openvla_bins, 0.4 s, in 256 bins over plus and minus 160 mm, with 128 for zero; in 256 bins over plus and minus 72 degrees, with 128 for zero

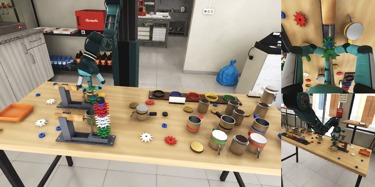R -249 -20 818, -3 86 51, 60 -40 70, 34, tips 0 -20 135, 24 14 135, -24 14 136. Base. Camera 521, 3 -86 -51

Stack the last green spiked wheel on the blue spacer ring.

128 126 127 128 128 128 80 128 117 131 135 132 131 122 132 131 128 128 128
